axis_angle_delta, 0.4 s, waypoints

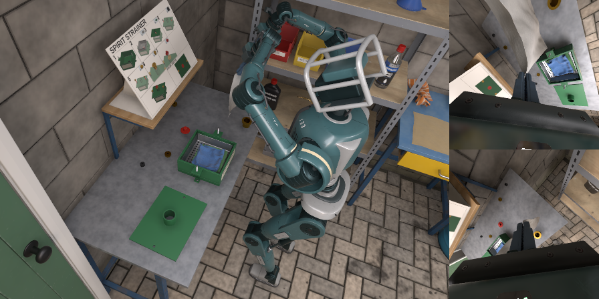R 485 -333 399, 46 6 -89, -43 -86 -28, 2. L 454 -115 398, 47 5 -88, -70 63 -33, 2. Base. Camera 40 942 1228, 25 -60 -76, -88 -47 9

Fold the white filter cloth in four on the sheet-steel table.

right position: -0.5 -0.4 -2.4; rotation: -0.53 0.18 0.83 0.3; gripper: 0.0
left position: -0.5 0.0 -2.4; rotation: -0.15 0.51 -0.85 0.4; gripper: 0.5
base: 0.0 0.0 0.0
